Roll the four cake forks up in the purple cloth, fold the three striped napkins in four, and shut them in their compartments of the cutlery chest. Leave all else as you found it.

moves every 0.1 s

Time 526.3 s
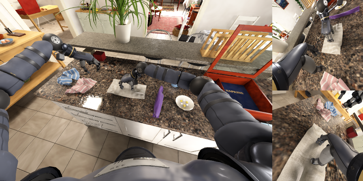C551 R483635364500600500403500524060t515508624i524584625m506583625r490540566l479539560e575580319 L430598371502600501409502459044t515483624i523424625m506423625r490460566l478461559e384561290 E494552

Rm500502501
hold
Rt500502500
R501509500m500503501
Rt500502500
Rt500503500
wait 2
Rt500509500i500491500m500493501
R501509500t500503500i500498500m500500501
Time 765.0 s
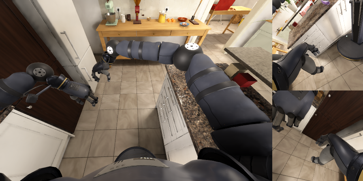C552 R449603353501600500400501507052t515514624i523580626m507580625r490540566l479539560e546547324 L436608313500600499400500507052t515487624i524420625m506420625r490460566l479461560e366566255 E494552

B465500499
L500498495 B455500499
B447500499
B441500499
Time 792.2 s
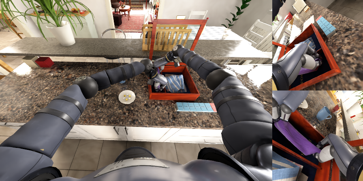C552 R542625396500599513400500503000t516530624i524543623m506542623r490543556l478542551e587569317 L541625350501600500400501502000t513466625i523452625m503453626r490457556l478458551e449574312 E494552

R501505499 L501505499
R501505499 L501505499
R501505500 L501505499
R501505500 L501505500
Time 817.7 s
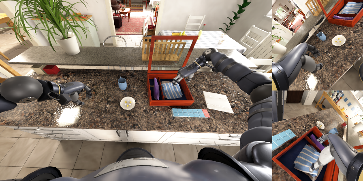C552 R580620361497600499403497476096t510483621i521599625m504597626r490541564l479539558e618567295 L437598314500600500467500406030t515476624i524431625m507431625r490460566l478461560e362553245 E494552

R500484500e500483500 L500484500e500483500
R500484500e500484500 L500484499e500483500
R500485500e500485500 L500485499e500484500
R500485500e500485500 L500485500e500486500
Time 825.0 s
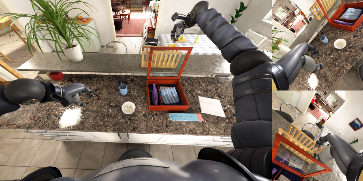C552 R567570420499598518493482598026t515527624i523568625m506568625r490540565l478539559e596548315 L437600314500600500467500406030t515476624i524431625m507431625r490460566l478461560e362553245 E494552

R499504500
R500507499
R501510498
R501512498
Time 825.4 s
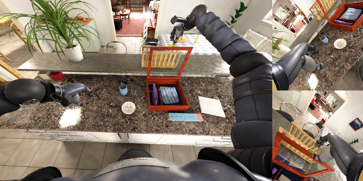C552 R567574420499598518493482598028t515525625i523569625m506568625r490540566l478539560e597549314 L437600314500600500467500406030t515476624i524431625m507431625r490460566l478461560e362553245 E494552

R500512499499499500500
R500511499
R500511499
R500512499
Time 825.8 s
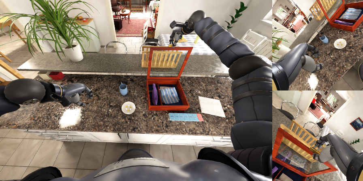C552 R567579419499599517493483598028t515525625i523569625m506568625r490540566l478539560e598552314 L437600314500600500467500406030t515476624i524431625m507431625r490460566l478461560e362553245 E494552

R500512499
R500512499
R500512499500500501500
R500510499e504502497
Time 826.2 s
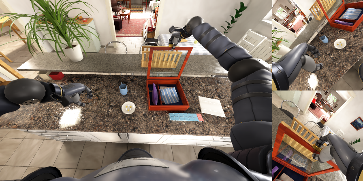C552 R567584419498599517493483598028t515525625i523569625m506568625r490540566l478539560e599555313 L437600314500600500467500406030t515476624i524431625m507431625r490460566l478461560e362553245 E494552

R500507499
R500504499
hold
hold
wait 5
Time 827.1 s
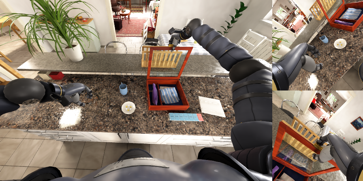C552 R567585419498599517493483598028t515525625i523569625m506568625r490540566l478539560e599555313 L437600314500600500467500406030t515476624i524431625m507431625r490460566l478461560e362553245 E494552

R501500498
R501499496
R501499494
R500500494501500500500
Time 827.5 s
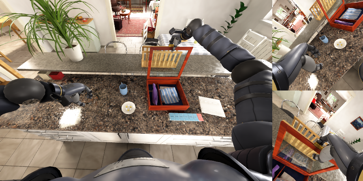C552 R567585417498598517493483598028t515525625i523569625m506568625r490540566l478539560e601555312 L437600314500600500467500406030t515476624i524431625m507431625r490460566l478461560e362553245 E494552

R500500494
R500500494
R500500494501500500500
R500500494
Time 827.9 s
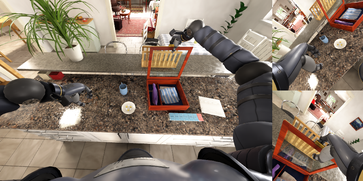C552 R567585415498598519493481598030t515525625i524571626m506570626r490540566l478539560e604555310 L437600314500600500467500406030t515476624i524431625m507431625r490460566l478461560e362553245 E494552

R500500493i500498500
R500500492
R500500492501500500500i500495499m500497499
R500500492i500495499
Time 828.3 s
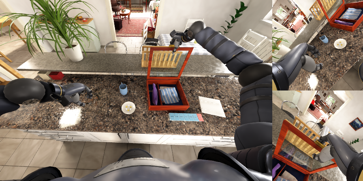C552 R568585412498598520493480598030t515525625i524571626m506570626r490540566l478539560e606556308 L437600314500600500467500406030t515476624i524431625m507431625r490460566l478461560e362553245 E494552

R500500492i500494499
R500500493501500500500m500497499
R500500493i499494499m500497499
R500500493
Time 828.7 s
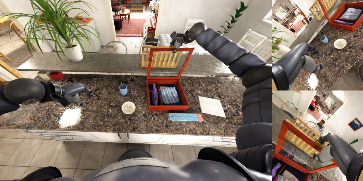C552 R567585410498598521493479597029t515525625i524569625m506568625r490540566l478539560e609556306 L437600314500600500467500406030t515476624i524431625m507431625r490460566l478461560e362553245 E494552

R500500492
R500500492501499500500m500498500
R500501492
R500501493
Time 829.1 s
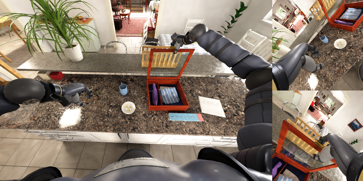C552 R567585407498597522492477597028t515525625i524569625m506568625r490540566l478539560e611557304 L437600314500600500467500406030t515476624i524431625m507431625r490460566l478461560e362553245 E494552

R500501493500500500500
R500501493501500500500i500495499
R500501492
R500501492
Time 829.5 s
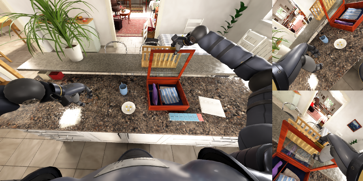C552 R567586405498597524492476597028t515525625i524568625m506567625r490540566l478539560e613557302 L437600314500600500467500406030t515476624i524431625m507431625r490460566l478461560e362553245 E494552

R500501492500500500500
R500501493501500500500
R500501493i499496500
R500501493m500500499
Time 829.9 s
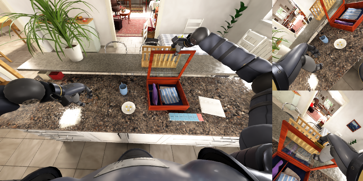C552 R567586402498597525492475597028t515525625i524568626m506567625r490540566l478539560e615557300 L437600314500600500467500406030t515476624i524431625m507431625r490460566l478461560e362553245 E494552

R500501493500500500500
R500501493501500500500i499496499
R500502492m499500500
R501502492
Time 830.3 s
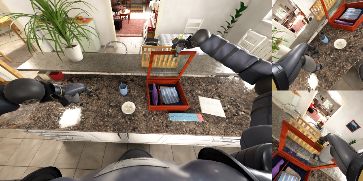C552 R567586400498597526493474596028t515525625i523568626m506568625r490540566l478539560e616558298 L437600314500600500467500406030t515476624i524431625m507431625r490460566l478461560e362553245 E494552

R501502493501500500500
R500502493m500500501
R500502493i500496498
R501502493500500500500m501500500
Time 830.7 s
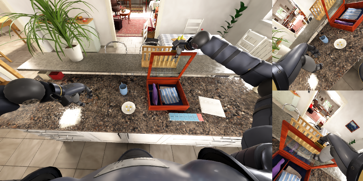C552 R567587397498596527493473596028t515525625i523568625m506568626r490540566l478539560e618558296 L437600314500600500467500406030t515476624i524431625m507431625r490460566l478461560e362553245 E494552

R500502493501500500500
R500501493e504498495
R500501493e505497494
R500501493
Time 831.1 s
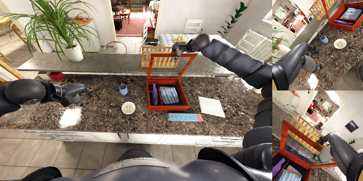C552 R567588395498596528493472596028t515525625i524568625m506568625r490540566l478539560e620558294 L437601314500600500467500406030t515476624i524431625m507431625r490460566l478461560e362553245 E494552

R500501493501500500500
R500501493i500496500
R500502493501500500500
R500502493
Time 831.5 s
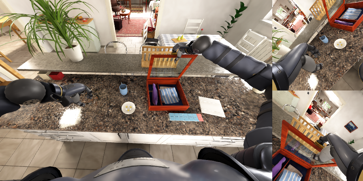C552 R567588393498595530493470595028t515525625i524568625m507568625r490540566l478539560e621559293 L437600314500600500467500406030t515476624i524431625m507431625r490460566l478461560e362554245 E494552

R500502493
R500502493501500500500
R500502493
R500502494i499497499
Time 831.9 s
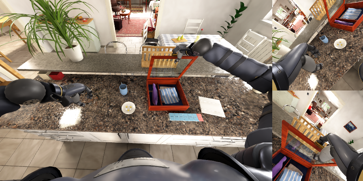C552 R567589390498595531493469595028t515525625i524568625m507568625r490540566l478539560e623559291 L437600314500600500467500406030t515476624i524431625m507431625r490460566l478461560e362554245 E494552

R500502494501499500500
R500502493
R500502493
R500502494501500500500
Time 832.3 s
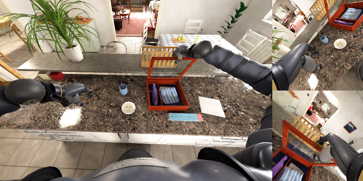C552 R567590388498595532492468594028t515525625i523568625m506568625r490540566l478539560e624559289 L437600314500600500467500406030t515476624i524431625m507431625r490460566l478461560e362554245 E494552

R500502494
R500502494
R500502494
R501502494501500500500
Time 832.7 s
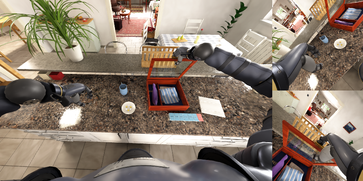C552 R567591386498594533493467594028t515525625i523568625m507568625r490540566l478539560e625560287 L437600314500600500467500406030t515476624i524431625m507431625r490460566l478461560e362554245 E494552

R501502493
R500502493501500500500i500496500
R500502494
R500502494
